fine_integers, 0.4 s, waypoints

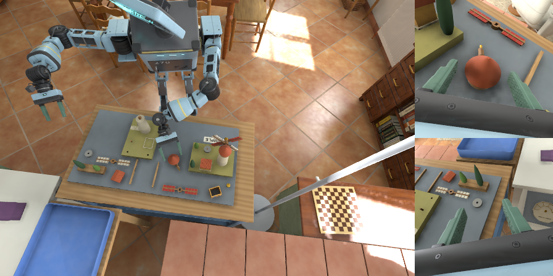R 477 -565 1000, 79 19 -58, 24 -97 0, 60. L 672 -27 832, 83 22 -52, 26 -97 0, 84. Base. Camera 1094 73 1862, -44 9 -89, 12 99 4
47733,-56548,100044,-26788,-3226,-13879,5964,67213,-2661,83222,-26052,-3449,-14741,8400,0,0,0

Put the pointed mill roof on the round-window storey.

47725,-56542,100047,-26785,-3227,-13881,5964,69457,-2117,81293,-26059,-3440,-14796,8400,1,16,0
